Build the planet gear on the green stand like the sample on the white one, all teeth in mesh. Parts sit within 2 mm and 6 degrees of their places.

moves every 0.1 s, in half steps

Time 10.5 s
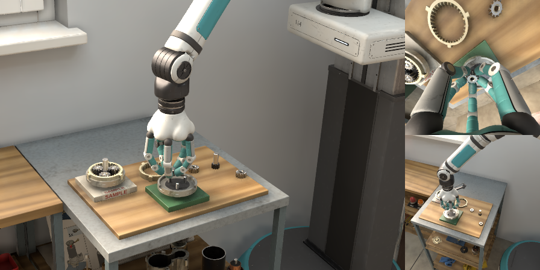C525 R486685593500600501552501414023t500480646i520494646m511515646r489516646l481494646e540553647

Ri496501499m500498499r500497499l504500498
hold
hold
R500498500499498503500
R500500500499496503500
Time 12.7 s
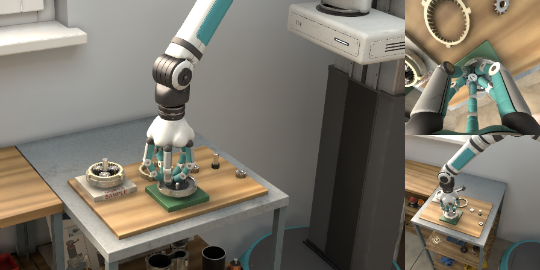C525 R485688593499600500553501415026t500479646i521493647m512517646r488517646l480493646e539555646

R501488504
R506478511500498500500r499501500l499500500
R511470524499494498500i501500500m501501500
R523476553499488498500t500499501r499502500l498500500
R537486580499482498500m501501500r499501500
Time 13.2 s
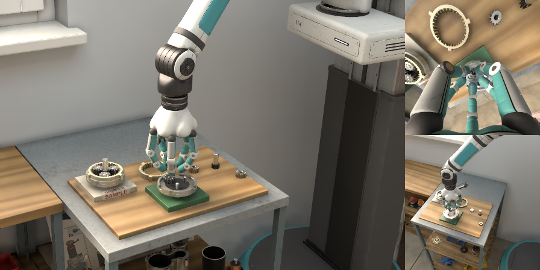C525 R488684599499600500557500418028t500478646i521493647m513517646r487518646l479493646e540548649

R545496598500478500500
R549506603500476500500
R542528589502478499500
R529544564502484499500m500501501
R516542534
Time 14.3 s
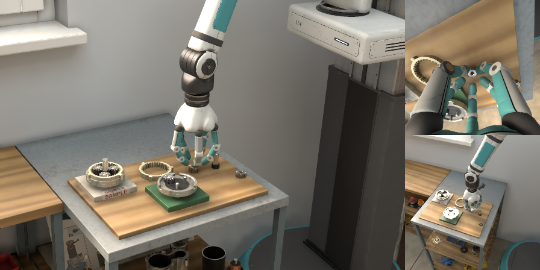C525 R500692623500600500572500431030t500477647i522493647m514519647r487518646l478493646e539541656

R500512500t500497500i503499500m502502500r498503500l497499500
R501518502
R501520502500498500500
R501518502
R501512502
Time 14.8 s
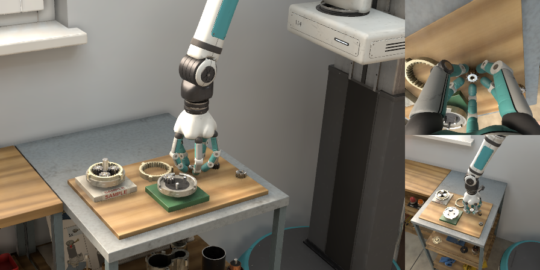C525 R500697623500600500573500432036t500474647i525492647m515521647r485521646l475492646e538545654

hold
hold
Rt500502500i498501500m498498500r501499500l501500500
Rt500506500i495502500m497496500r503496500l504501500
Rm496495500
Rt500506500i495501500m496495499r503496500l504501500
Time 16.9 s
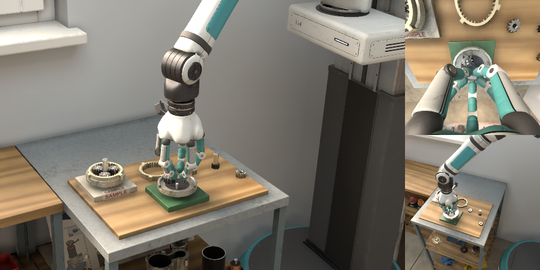C525 R491684588500600501593500462017t500483646i516495646m510513646r490514646l483494646e542553644

R498504488t500500501i501500501m500501501r500500501l501500501
Rt500501500i498501500m499499500r501499500l502501500
Rt500502499i497501499m498498499r501498499l503501499
Rt500499501i500500501m501501501r500500501l501500501
Rt500496501i504499501m502503501r498502501l498499501
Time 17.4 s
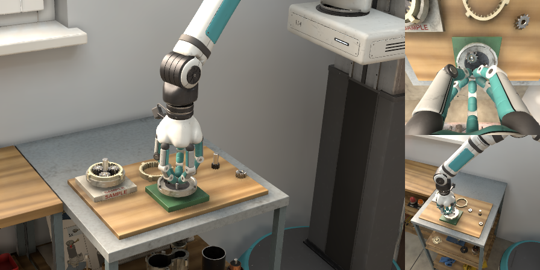C525 R491684586500600500593500464016t500484646i514495646m509512646r490513646l484495646e542554643

R501492510t500493501i508497501m505507501r496506501l494498501
R504488524500502500500t500491500i510497500m506508500r495508500l491497500
R512488551500506500500
R517494577500508500500
R521500596500510500500
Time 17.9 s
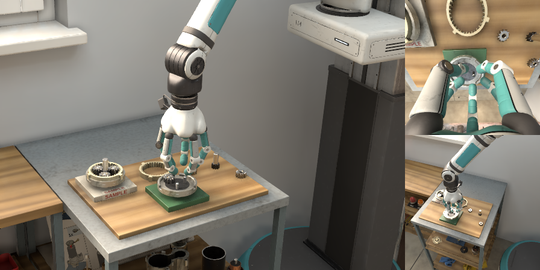C525 R493683598500600500592500460035t500474647i525492646m515521646r485521646l476492646e543547647

R523508606500512500500
R523528602500512500500
R521544588502510499500
R515540560502506499500
R508526533
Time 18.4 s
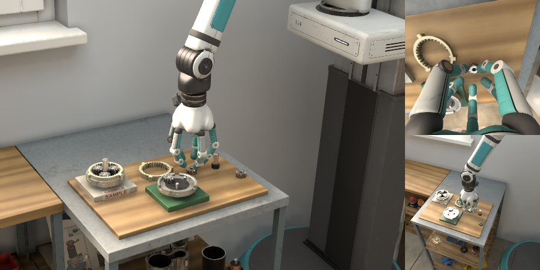C525 R498691620500600500588500452036t500474647i525492646m515521646r485521646l475492646e540542655

R503512514
R502502506
hold
hold
R501504502
R501512502498502501500
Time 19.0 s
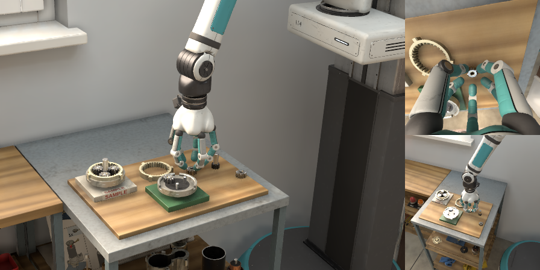C525 R498693621500600500588500452036t500474647i525492646m515521646r485521646l475492646e539543655

R501518502
R501520502
R501518502
R501510502
R501504502
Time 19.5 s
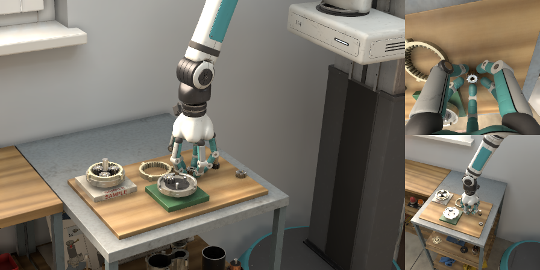C525 R498698621500600500588500452036t500474647i525492646m515521646r485521646l475492646e537547654

hold
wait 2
Rt500503500i497501500m498498500r501498500l503501500
Rt500505500i496501500m497497500r502496500l504502500
Rt500505500i496501500m497497500l504502500
Rt500505500i496501500m498496500r502496500l505502500
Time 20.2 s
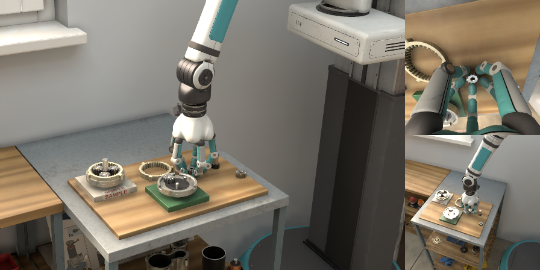C525 R498698620500600500588500452028t500479647i522493646m513518646r487518646l479493647e537547653

Rt500505500i496501500m498496500r503496500l505501500
Ri496501500m498496500l505501500
Rt500502499i498500499m499498499r501499499l502500499
Rt500503497i496501497m497496497r502497497l504501497
R499492498t500503498
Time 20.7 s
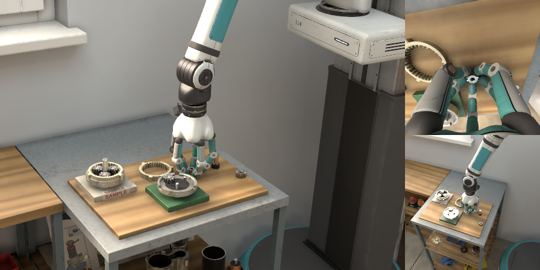C525 R498698620500600500588500452024t500481646i519493646m512516646r488516646l481494646e537547653

R497476491500498500500i497502498r502497498
R493454468500496500500i498502499
R488430441500492500500
R481428416500490500500
R478454402500490500500
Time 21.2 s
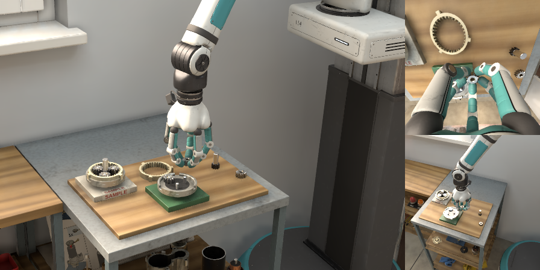C525 R495684605500600500590500457023t500481647i519494646m512516646r489516646l481494646e542543652

R478482402500490500500
R480494407500488500500
R485500429i498501499r500497499l504502498
R492506458498496501500
R497506484
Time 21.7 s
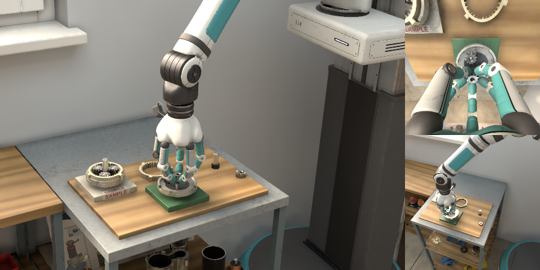C525 R491684586500600500593500464023t500481647i519494646m512516646r488516646l481494646e543554643

R499502498
hold
hold
hold
R499500503500502500500
R499504503500506500500
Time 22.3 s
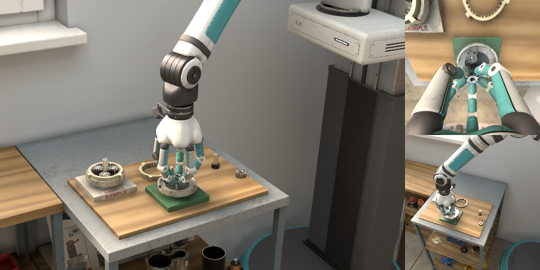C525 R490685586500600500593500463023t500481647i519494646m512516646r488516646l481494646e542555643

R499506503
R501506502
R501508504
R501508504
R501504502
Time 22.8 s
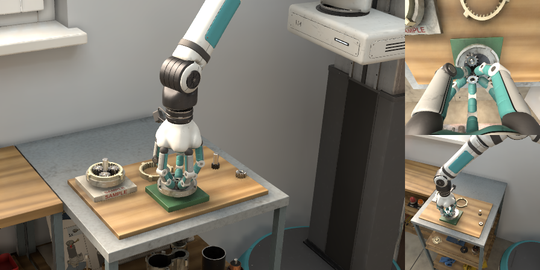C525 R490687586500600500592500461024t500481647i519494646m512516646r488516646l481494646e542556642

hold
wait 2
R501500504t500502499i499500500m499498499r500499500l502501499
Rt500501500i499500500m500499500r500499500l501500500
R501502502t500499500i501500500m500501500r500501500l499500500
Rm501501500r499501500
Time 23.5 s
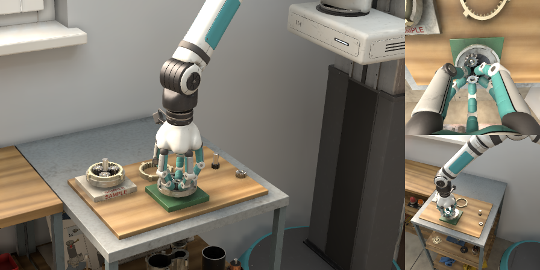C525 R490688586500600500592500461025t500481647i519494646m512517646r488517646l480494647e542557642

Rt500498500i502500500l499500500
Rm501501500r499501500l498499500
R501494504
R501488504i500500499l499500500
R501478504500502500500t500498500i500499500
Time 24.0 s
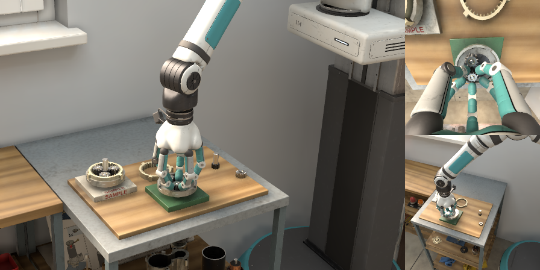C525 R490687586500600500592500461028t500479647i521494646m513518646r487518646l478493646e542556642

R505472507
R523476522500504500500
R546484541500506500500l500499500
R573492561500510500500i501500500
R591496578499512498500
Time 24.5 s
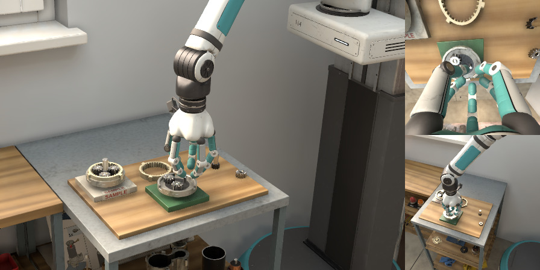C525 R500683594499600500590501456030t500477647i521493646m513518646r487518646l479493646e546545646

R601502587499514498500
R601508587500516500500
R594528581502514499500
R583544572502512499500
R556542550
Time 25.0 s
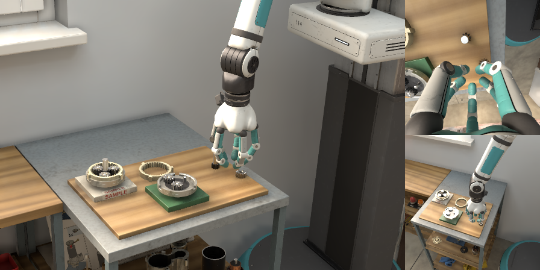C525 R525689615499600500584500445030t500477647i522493646m513518646r487518646l479493646e553534649

R531526527499504498500
R513512512
hold
hold
hold
R501504502t500497499i503499500m502503500r498503500l497499500
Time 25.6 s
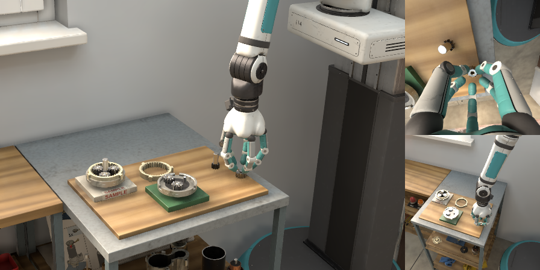C525 R529692618500600500583500444030t500477647i522493646m513518646r487518646l479493646e553535649

R501512502501500502500
R501518504t500498500r498503501
R501520504
R499516503
R498510501i500500501
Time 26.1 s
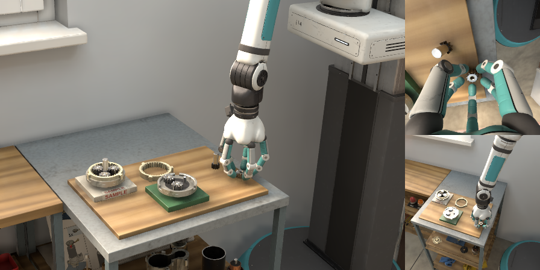C525 R529697618500600500583501444036t500474647i525492646m515521646r484521647l476492646e551539646

R501504502
hold
hold
Rt500504500i496501500m498497500r503497500l503501500
Rt500505500i495502500m498496500r504496500l504502500
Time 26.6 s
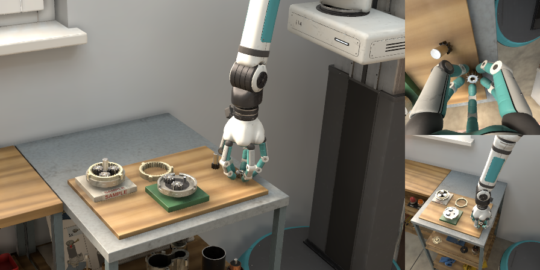C525 R529698618499600500583501444033t500476647i523492647m514520647r485520647l477492646e551539646

Rt500505500i494502500m498496500r504495500l504502500
Rt500505500i494502500m497496500r503495500l505502500
Rt500504500m497496500r503496500l505501500
Rt500501499i497501498m499499499r502498498l501500499
Rt500503498i494502497m498497498r504494497l503501498
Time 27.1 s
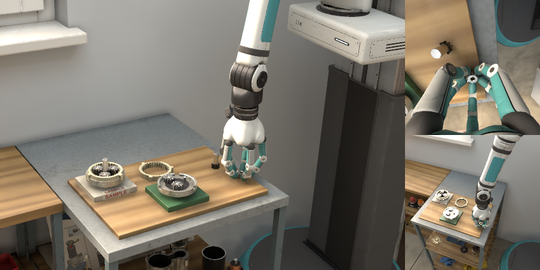C525 R529698618500600500583501444025t500480647i519494647m512516647r488517647l481494647e551539646

Rr504495496
R501492502i495502497r503495497
R501478502
R490454495
R470428481500502500500i496500498m498499499
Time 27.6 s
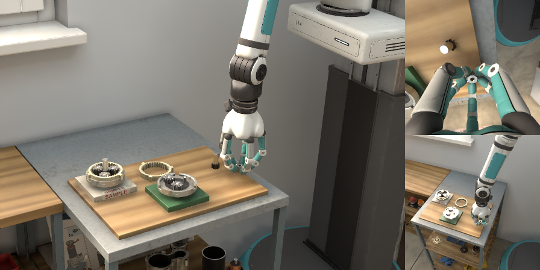C525 R527691617499600500583501443024t500480647i518495646m512516646r488516647l481494646e553536648

R448428466499504498500
R429454449499504498500
R415482441500506500500
R410494438500506500500
R415498439500506500500
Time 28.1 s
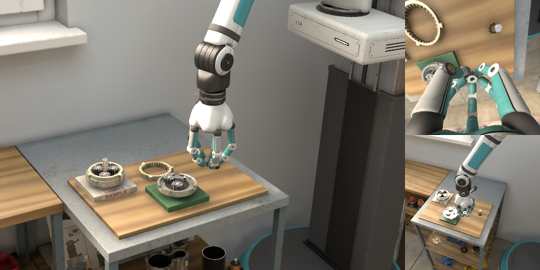C525 R506683602501600500580500440024t500480647i518494646m512516646r488516647l481494646e549538649

R421498445500506500500
R439502458499504503500
R464506477499502503500
R486506490498502501500t500504498i495499499r504496498
hold
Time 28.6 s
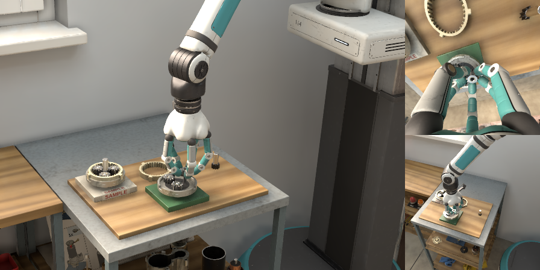C525 R495684594500600500578500437024t500480647i518494647m512516646r488516647l481494646e543548646

hold
hold
R501498502
R501500502t500503499i496502498
R499502503500496500500
R499504503
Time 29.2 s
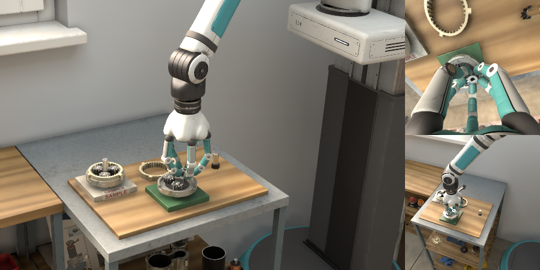C525 R495685594500600500578500438024t500481646i518492647m512516646r488517647l481494646e543549646

R499506503
R501506502
R501506502i496503498r504495497l502501499
R501504502
hold
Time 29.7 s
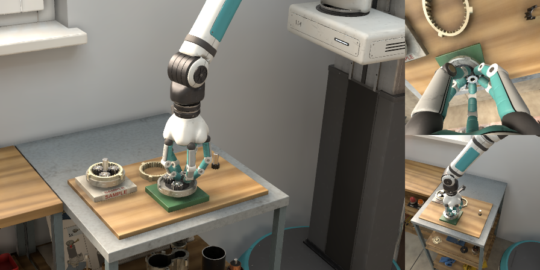C525 R495687594500600500579500438024t500481646i518493647m512516646r488517647l481494646e543550645

hold
hold
R501500504t500501499i498501498m499499499r502497498l501501499
R501502504t500499500i499500500m500499500r501500500l500500501
R501502504i501500500m500501500r500501500l499500500
R501500502t500499500i501500500m501501500r500501500
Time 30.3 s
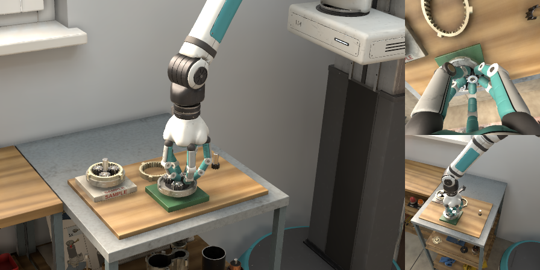C525 R495688594500600500579500438026t500480647i519493647m512517646r488517647l481494647e542551645

Rt500499500i501500500r499501500l499500500
Rt500498500i502499500m501502500l498499500
R501494502t500498500m501501500r498502500
R501490504i503500499
R501482504t500499500r499501499
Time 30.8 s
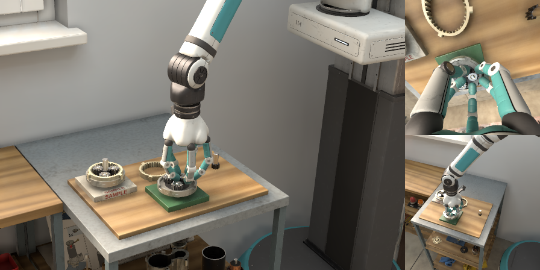C525 R495687594500600500579500438030t500478646i521492647m513518646r486519647l479493646e543550645

R503476509
R515480531i501500500
R531492559500504500500i500500501r500499500l499500500
R550496593500506500500
R560498617500508500500i499500500
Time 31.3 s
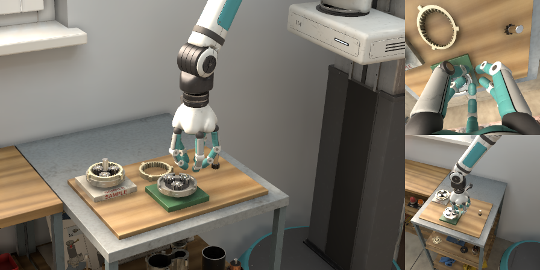C525 R501684606500600500577500437030t500477646i523493647m513518646r486519647l478493646e545541651

R564498620500508500500
R556500605500508500500
R538504571
R520508539502502499500
R508506516
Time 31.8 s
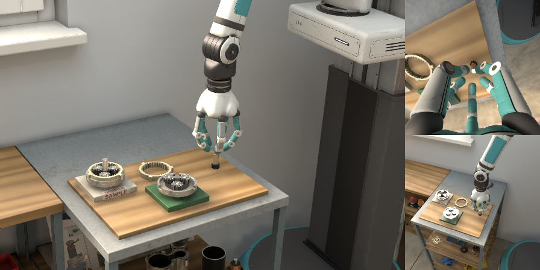C525 R513685628500600500574500433030t500477646i522493647m513518646r486518647l478493646e547531659

hold
R501498502
hold
Rt500501500i499501500m500499500r501499500l501500500
R501504502t500502499i496501499m498498499r503497499l503501499
R501514502t500503499i495502498m498497499r503496498l504501499
